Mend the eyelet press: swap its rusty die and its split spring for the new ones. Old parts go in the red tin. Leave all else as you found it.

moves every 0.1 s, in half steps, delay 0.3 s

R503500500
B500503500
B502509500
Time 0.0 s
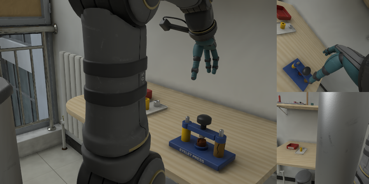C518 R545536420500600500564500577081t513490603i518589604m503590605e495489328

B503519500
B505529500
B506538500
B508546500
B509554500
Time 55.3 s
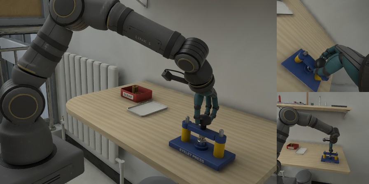C518 R549568419499600497573503568036t513511605i518559605m503560606e460498421

R481426482t500487499i500517500m500516499
R466432468t500492500
R450450453i500506500
R445464448
R453478456t500501500
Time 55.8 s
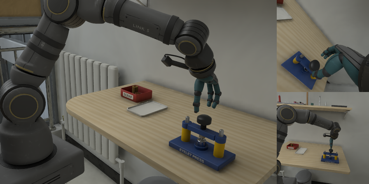C518 R548559418499600497573503568056t513503604i518572605m503573605e457496419

R468488470m501500500
R484494485
hold
hold
hold
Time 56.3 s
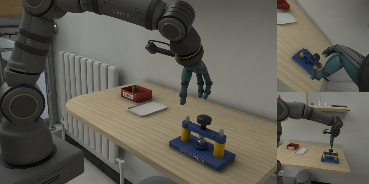C518 R537549407499600497573502568070t513498604i518580605m503580605e447492414

hold
hold
hold
hold
hold
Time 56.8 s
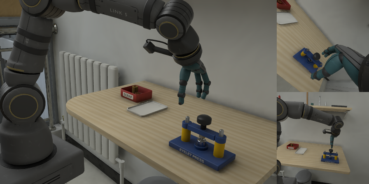C518 R536549407499600497573503568069t513498604i518580605m504580605e446491413

hold
hold
hold
hold
hold
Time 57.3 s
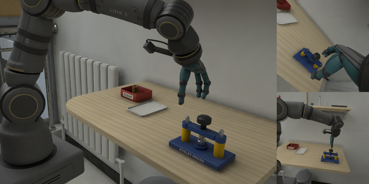C518 R536549407499600497573503568069t513498604i518580605m504580605e446491413

done
